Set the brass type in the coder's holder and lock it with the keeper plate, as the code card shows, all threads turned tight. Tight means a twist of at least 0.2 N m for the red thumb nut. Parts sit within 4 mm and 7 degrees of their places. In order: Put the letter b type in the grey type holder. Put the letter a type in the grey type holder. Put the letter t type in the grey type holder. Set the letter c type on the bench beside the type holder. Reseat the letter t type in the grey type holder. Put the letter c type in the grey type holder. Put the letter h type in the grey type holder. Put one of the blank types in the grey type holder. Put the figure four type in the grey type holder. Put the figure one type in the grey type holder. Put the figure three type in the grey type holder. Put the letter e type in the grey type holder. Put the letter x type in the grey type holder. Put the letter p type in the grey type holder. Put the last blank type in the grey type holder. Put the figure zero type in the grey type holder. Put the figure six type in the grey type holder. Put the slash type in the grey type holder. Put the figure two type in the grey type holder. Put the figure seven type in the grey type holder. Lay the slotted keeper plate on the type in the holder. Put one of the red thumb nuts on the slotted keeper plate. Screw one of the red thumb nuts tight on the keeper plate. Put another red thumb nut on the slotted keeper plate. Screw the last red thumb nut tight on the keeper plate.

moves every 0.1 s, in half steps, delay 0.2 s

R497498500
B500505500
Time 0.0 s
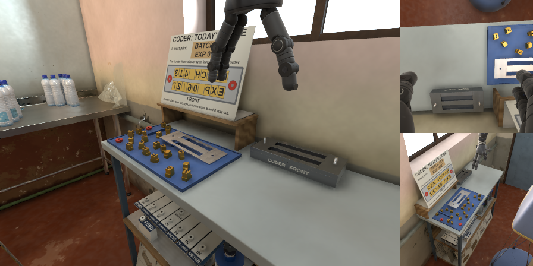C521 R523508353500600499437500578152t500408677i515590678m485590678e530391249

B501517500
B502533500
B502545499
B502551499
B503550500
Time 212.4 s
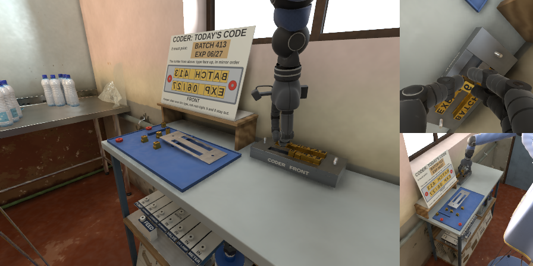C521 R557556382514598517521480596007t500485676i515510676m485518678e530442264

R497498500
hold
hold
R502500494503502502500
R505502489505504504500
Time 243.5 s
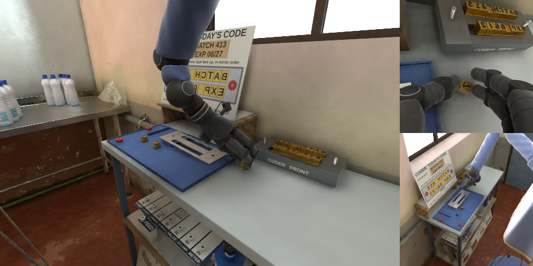C521 R530569378566575507545467417015t500480676i515516677m485520679e521422318

R467472474499534504500e468458551
R483486490500550507500e456456577
R490490500499564509500e452458584
R491492499500572510500e460472565
R494490498502576511500e480494538
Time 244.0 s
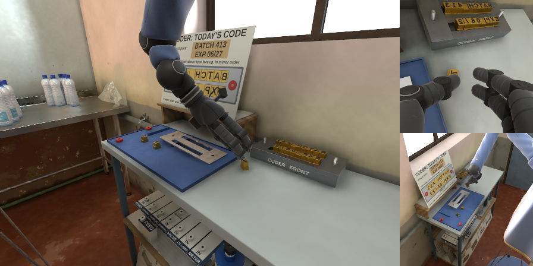C521 R524558372565576496531469410018t500479677i515520678m485520679e515411326

R495490496505580511500e488496523
R497492498506584509500e493500517
R496492499507588510500e510516497
R497492498509590509500e531534468
R499492494510592507500e540540448
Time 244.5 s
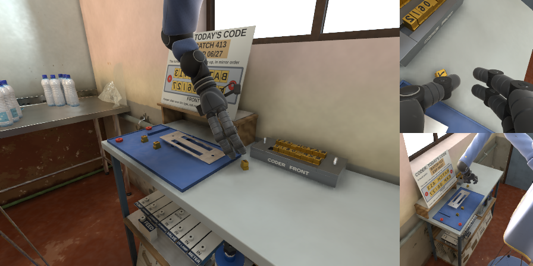C521 R522557370539582458464472411018t500479677i515520678m485520679e508406336

R499494492511592505500e544544436
R497492490513594502500e532518432
R497492490513592499500e532514419
R496490492513590499500e538530399
R495496489511588498500e544546379
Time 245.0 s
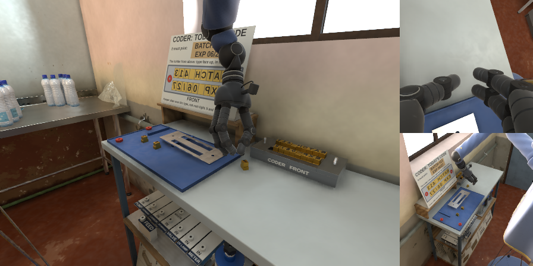C521 R520556369499587451413475457018t500479677i515520678m485520679e517412322

R498498489511586495500e540552371
R502498494509582494500e532552375
R503500500509578494500
R503502502507572493500e520560391
R505502504506566492500
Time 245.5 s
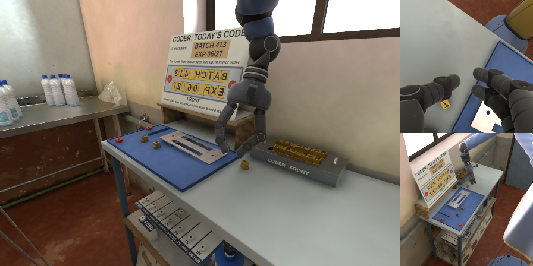C521 R520555367471592473407480531018t500479677i515520678m485520679e526421292

R510504510505556494500
R514506518504544495500
R529514531502526497500
R539524541
R533528536
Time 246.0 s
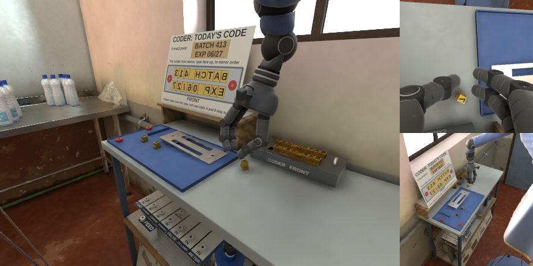C521 R522556369468595496439482577018t500479677i515520678m485520679e529433271

R516528519
R504516505
hold
hold
hold
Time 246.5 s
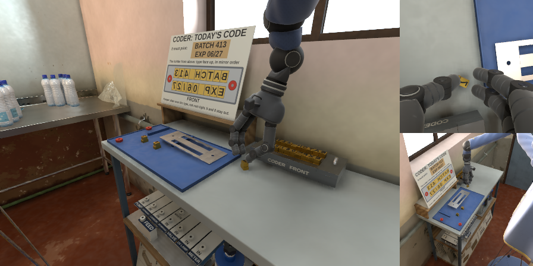C521 R529563376468595499444482581018t500479677i515520678m485520679e531437278

hold
hold
R498510499500496500500e501502508
R497520498500494500500
R496522499500496500500
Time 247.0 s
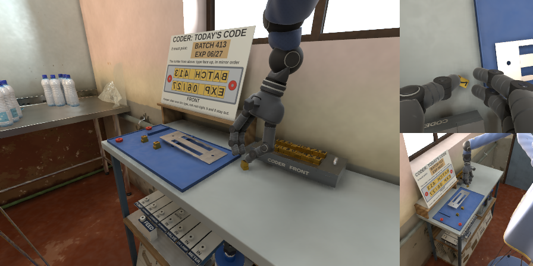C521 R529564376469595499444482581018t500479677i515520678m485520679e531437278

R498520499500498500500
R498514499
R498508499t500504500i500496500m500495500
Rt500505500i500495500m500494500
Ri500495500
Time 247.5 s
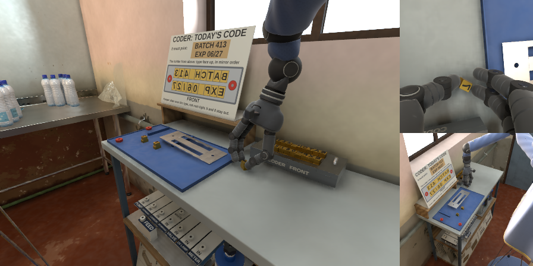C521 R529569376468595498442482579018t500479677i515520678m485520679e531439280

Rt500501500i500499500m500498499
Rt500504498i500498499m500496498
R497498500t500507497i500496498m500493497
R497494500t500508497m500493497
R497476500t500508497i500495498m500491497
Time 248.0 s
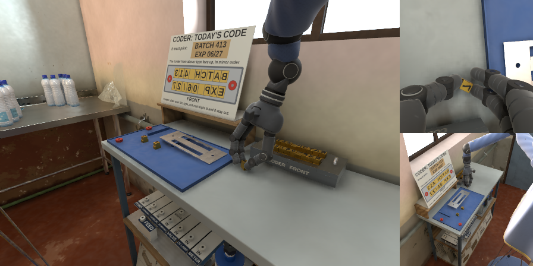C521 R529570376468595498442482579012t500482677i515515678m485517679e531440280

R499454502501504498500
R506432505504518498500e494480464
R516422512508538496500e493486441
R537436527512556494500e495504435
R558458540513566492500e498520444
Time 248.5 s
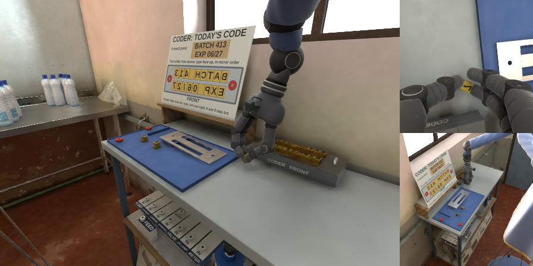C521 R530562376469595501446481582007t500484676i515510676m485517679e530437276

R563482543513572489500e500530456
R558494542512574487500e501534461
R544506535509568487500e503534472
R531516525508560489500e503532485
R515524516507538490500
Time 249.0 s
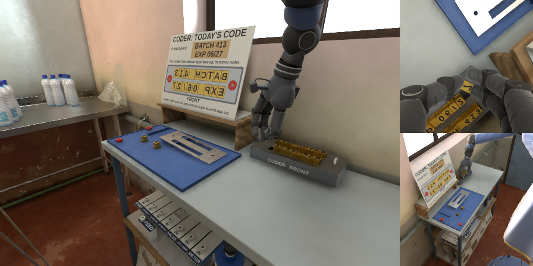C521 R543553385483596523493476597007t500484676i515509676m485517679e530440263

R504528505502518494500
R497516500
R496504502
R496498499501500498500
hold
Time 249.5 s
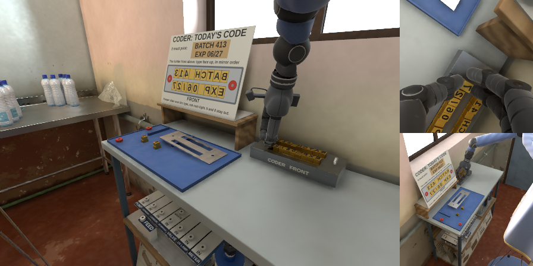C521 R550558390500595530526471592007t500484676i515509676m485517679e530445261

hold
R502498497502500501500
R506498492504500501500
R506500492
R502500494502500501500
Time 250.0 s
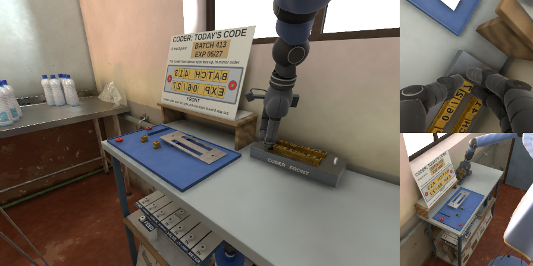C521 R549559390501595531526470592007t500484676i515509676m485517679e530445260

R498502499
R497504500
R496504499m500490496
hold
R497498500495500504500
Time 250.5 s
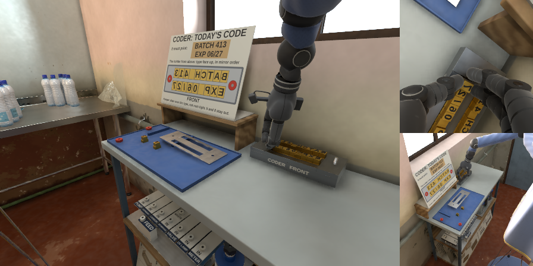C521 R551560388499595532526469591006t500484676i515509676m485517679e530447258

R499500502491500509500
R502502504489502512500
R503502502489504512500
R502500504493502513500e504496532
R502500501498502513500
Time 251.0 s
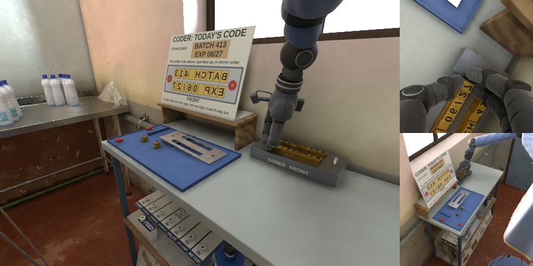C521 R551561388496596529528473592006t500485676i515509676m485517678e531447263

R500498500500502510500
hold
hold
R497498500t500504499m500491497
Rt500501500m500497499
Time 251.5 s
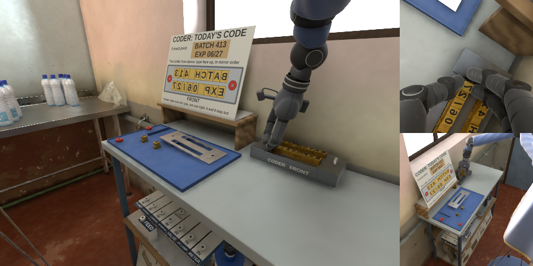C521 R552561389486596525532480593006t500485675i515509676m485517679e531446267

Rt500499500i500501500m500501500
R497500500t500498500i500502500m500502500
Rt500496500i500504500m500503500
hold
hold
Rt500496501
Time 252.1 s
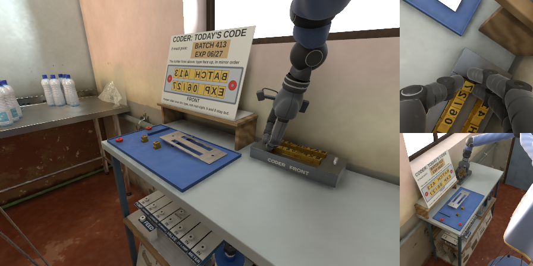C521 R552562389486596525532480593009t500485675i515511676m485520679e531446267

R497494500t500496501
R494476498t500496501
R485458494t500496501
R452460478t500499500i500503501m500499499
R415478461t500495501i500509502m500503499e491498444
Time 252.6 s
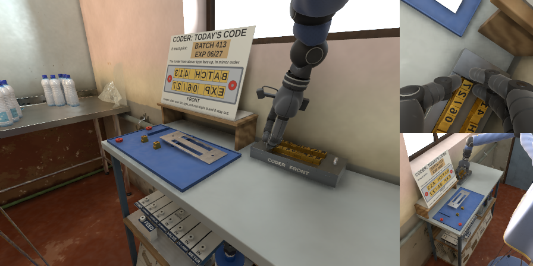C521 R551559389486596525532480593015t500480675i515513676m485522679e531446266

R395492454500498500500t500487501i500518502m500511499e489502443
R396494459500490500500t500479501i500525502m500520500e491502451
R419498476497472500500t500474500i500528501m500525500e497496490
R444498492494454498500t500473500i500529500m500528500
R456498503494442495500t500477500i500524500m500523500
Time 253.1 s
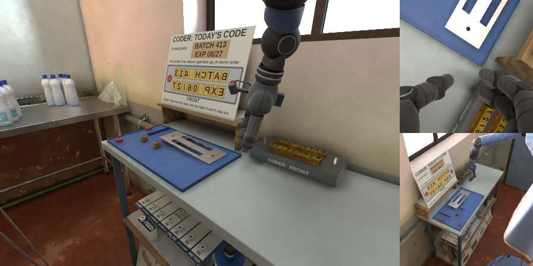C521 R529555379486596525527479594047t500464677i515533678m485534678e529444253

R457498501493434492500
R456496503493428493500e504470562
R458496504494424491500e502464566
R457496508497420490500e500464564
R455498507498418489500e498468560
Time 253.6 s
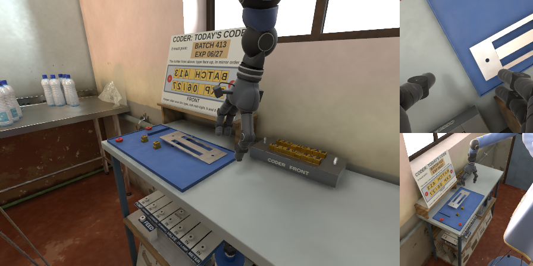C521 R518555378482598511470484594100t500438677i515560678m485560678e530438263

R457498508501416488500e495470561
R457496508501414488500e494470555
R457496511503414490500e494472550
R457498511504414491500e494478542
R458496514507416490500e494478533
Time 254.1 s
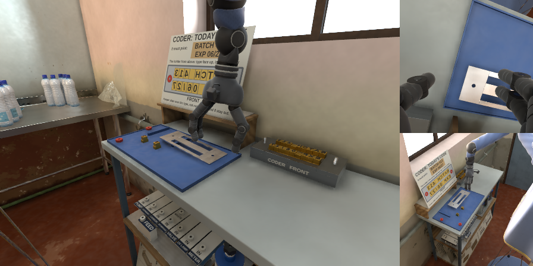C521 R509555379487599500415489552101t500438677i515561678m485560678e528428279

R456496513507418493500e494480525
R459498512509420494500e494486518
R461498513510424497500e496492512
R461498516510430497500e498494513
R461500519508438499500e499498514
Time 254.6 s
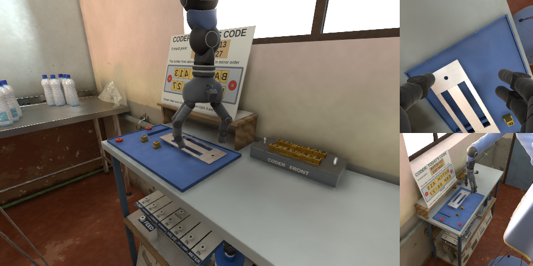C521 R497555383496600500405496470101t500438677i515561678m485560678e526422288

R456500527507448500500e498500523
R455502539504460501500
R466508564503476500500
R483514584
R502516586e494514572
